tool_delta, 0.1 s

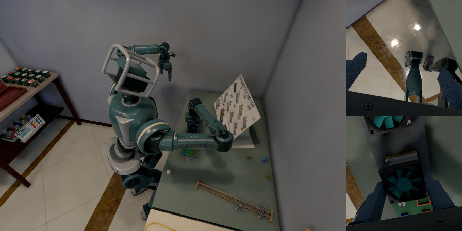R 110 909 821, 0 100 -1, 97 0 -25, 56. L -73 731 1177, 0 100 0, 51 0 -86, 110. Base. Camera 1011, -2 69 72, 100 2 0

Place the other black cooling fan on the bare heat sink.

R500500505500500500490 L500500500 B500500500
